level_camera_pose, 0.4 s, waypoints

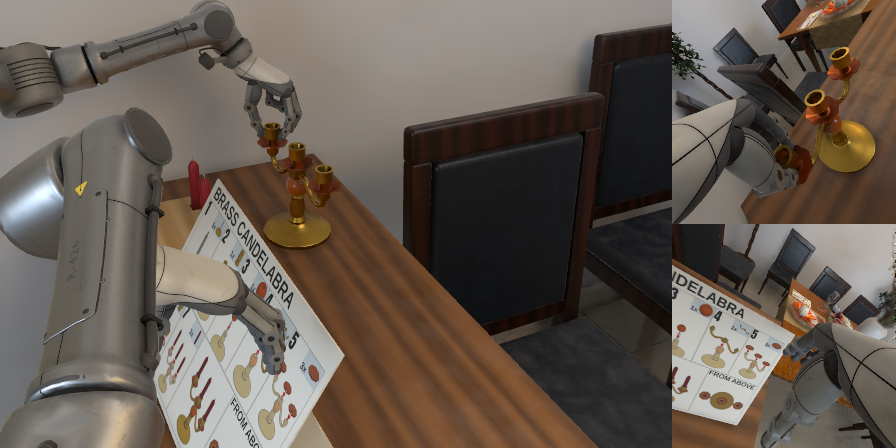R -116 517 573, 1 100 0, 97 -1 25, 104, tips 9 -10 133, 25 112 135, 7 113 135, -11 113 131. L -109 631 1345, 0 100 0, -100 0 5, 24, tips 15 -31 134, 26 -71 135, 7 -71 135, -11 -46 60. Base. Camera 806, 1 53 85, 100 -2 0
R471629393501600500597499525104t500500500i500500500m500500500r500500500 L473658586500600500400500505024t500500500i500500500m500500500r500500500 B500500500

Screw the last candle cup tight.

L473658586500600500401500511026t500501500i500499500m500499500r500501501
